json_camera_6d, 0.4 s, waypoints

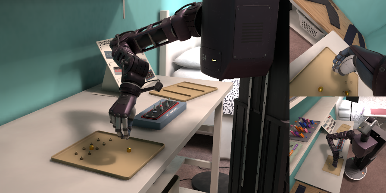R -55 110 1028, -1 96 27, -41 25 -88, 7, tips 12 29 104, 20 47 105, 5 48 105, -8 35 49, -18 34 45. Base. Camera 475, 0 -96 -27
{"arm": {"position": [-0.055, 0.110, 1.028], "rotation": [0.911, 0.117, -0.394, -0.411, 0.247, -0.877], "gripper": 0.007, "thumb": [0.012, 0.029, 0.104], "index": [0.020, 0.047, 0.105], "middle": [0.005, 0.048, 0.105], "ring": [-0.008, 0.035, 0.049], "little": [-0.018, 0.034, 0.045]}, "base": [0.000, 0.000, 0.000]}

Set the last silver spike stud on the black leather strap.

{"arm": {"position": [-0.053, 0.087, 1.131], "rotation": [0.967, 0.069, -0.243, -0.253, 0.265, -0.931], "gripper": 0.000, "thumb": [0.013, 0.035, 0.102], "index": [0.020, 0.044, 0.104], "middle": [0.005, 0.045, 0.104], "ring": [-0.008, 0.035, 0.049], "little": [-0.018, 0.035, 0.044]}, "base": [0.000, 0.000, 0.000]}
